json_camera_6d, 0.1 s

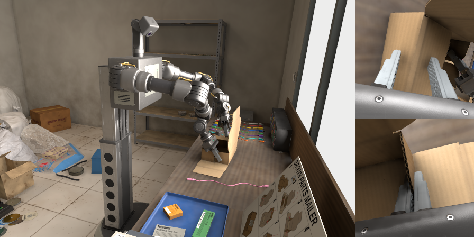R 229 220 1306, 51 86 0, -42 25 -87, 2. L 309 115 1500, 2 87 -49, -28 -46 -84, 42. Base. Camera 611, 3 -96 -29
{"right": {"position": [0.229, 0.220, 1.306], "rotation": [0.753, -0.443, -0.487, -0.418, 0.250, -0.873], "gripper": 0.002}, "left": {"position": [0.309, 0.115, 1.500], "rotation": [0.960, -0.148, -0.236, -0.278, -0.463, -0.842], "gripper": 0.042}, "base": [0.000, 0.000, 0.000]}

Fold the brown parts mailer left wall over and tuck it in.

{"right": {"position": [0.234, 0.229, 1.306], "rotation": [0.711, -0.510, -0.484, -0.414, 0.253, -0.875], "gripper": 0.000}, "left": {"position": [0.308, 0.123, 1.497], "rotation": [0.943, -0.195, -0.269, -0.321, -0.328, -0.888], "gripper": 0.042}, "base": [0.000, 0.000, 0.000]}
